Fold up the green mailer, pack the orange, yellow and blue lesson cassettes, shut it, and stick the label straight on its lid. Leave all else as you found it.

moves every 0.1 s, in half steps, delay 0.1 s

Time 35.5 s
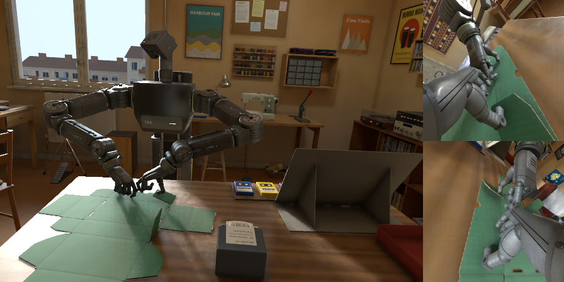C514 R425619502500600499587500450030t513510591i513569591m505537562r491533555l482533550e344552548 L449614496493599487599508507031t513491591i513431591m505463562r492466555l482467550e544553528

L541454495499500506500
Rt502499500 L560444494502500513500
L573450492503500518500
L577460491502500520500
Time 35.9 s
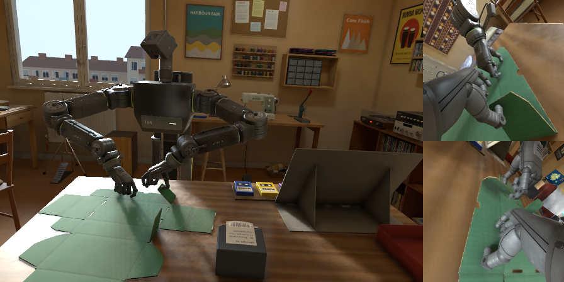C514 R425619502500600499587500450030t513510591i513569592m505537562r491533555l482533550e344552548 L456607495489599487599512507030t513489591i513431591m505463562r492466555l482467550e549550531

L579474490502500520500t500501500
Ri499502501 L577480491503500518500
L569468490502500513500
L554454493
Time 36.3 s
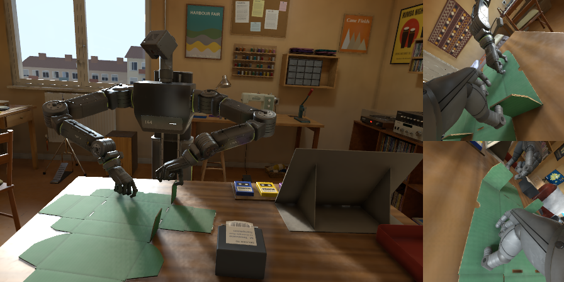C514 R425619502500600499587500450030t513510591i513568592m505537562r491533555l482533550e344552548 L469600493478597488597523507030t513490591i513431591m505463562r492466555l482467550e561549543

L535460497
L517476500
hold
hold
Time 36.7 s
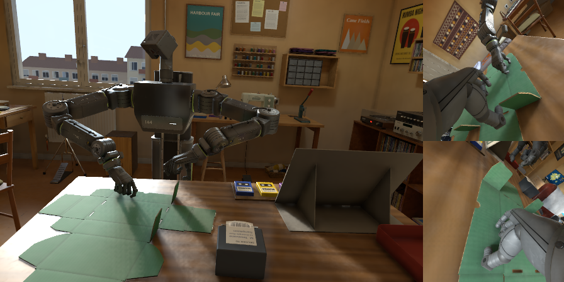C514 R425619502500600499587500450030t513510591i513569591m505537562r491533555l482533550e344552548 L473595493477597489597524507030t513490591i513431591m505463562r492466555l482467550e563547546

Ri499503501
hold
R502504503 L497492502502498499500
R501480504t503500500 L488472504504496495500
R496450505 L469468508508490487500e475470461
R489418505t501500500i500501500 L449486514512482479500
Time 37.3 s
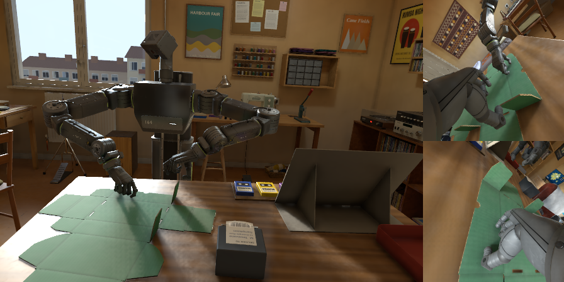C514 R425618502500600500587500450032t515510591i512571592m505537562r491533555l482533550e344551548 L472593493478597490597522509030t513490591i513431591m505463562r492466555l482467550e562545544

R481400508t498500500i500498499 L432518522516476474500
R476396507 L425548522516474471500
R473396507e471448525 L437576518514478475500
R473398507t499500500i500499500 L458598510510484483500
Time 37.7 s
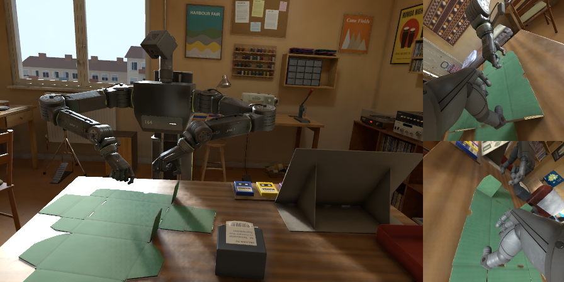C514 R421602502500600499586499450031t514510591i513570592m505537562r491533555l482533550e339542552 L461596496494600497597506522030t513490591i513431591m505463562r492466555l482467550e553543533

R463418507496496498500 L481604508
R446454507491488494500 L495598506
R424488507485480489500 L499578506
R406512506481476484500 L501558504
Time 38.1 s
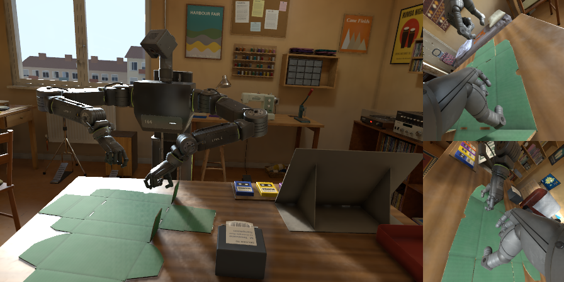C514 R416590503501600497587497452031t513510591i513569592m505537562r491533555l482533550e335538557 L457610497500600501596500527030t513490591i513431591m505463562r492466555l482467550e548548531

R403534505478476483500 L502544503
R415560504480478485500 L504538502
R439586504485484489500 L504530502
R468602503491490494500
